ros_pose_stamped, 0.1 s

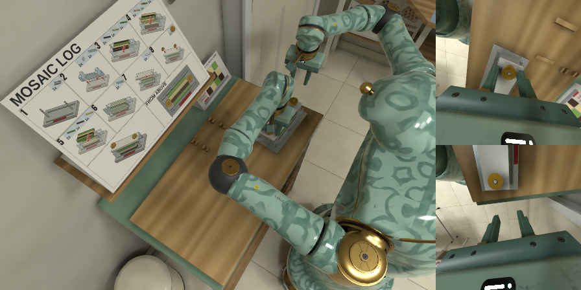R 445 -270 142, 1 0 -100, 100 9 0, 37. L 442 -60 108, 0 2 -100, 99 10 1, 39. Base. Camera 248 451 972, 32 -38 -87, -84 -54 -7
right_pose: {position: {x: 0.4452, y: -0.2703, z: 0.1416}, orientation: {x: 0.673, y: 0.740, z: 0.000, w: 0.003}}
right_gripper: {position: 0.0370}
left_pose: {position: {x: 0.4421, y: -0.0596, z: 0.1080}, orientation: {x: -0.670, y: -0.742, z: -0.007, w: 0.004}}
left_gripper: {position: 0.0392}
base: {forward: 0.0000, left: 0.0000, turn_left: 0.000}

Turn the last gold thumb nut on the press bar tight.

right_pose: {position: {x: 0.4453, y: -0.2701, z: 0.1415}, orientation: {x: 0.673, y: 0.740, z: 0.000, w: 0.003}}
left_pose: {position: {x: 0.4421, y: -0.0597, z: 0.1075}, orientation: {x: -0.671, y: -0.741, z: -0.007, w: 0.004}}
left_gripper: {position: 0.0192}
base: {forward: 0.0000, left: -0.0001, turn_left: 0.000}
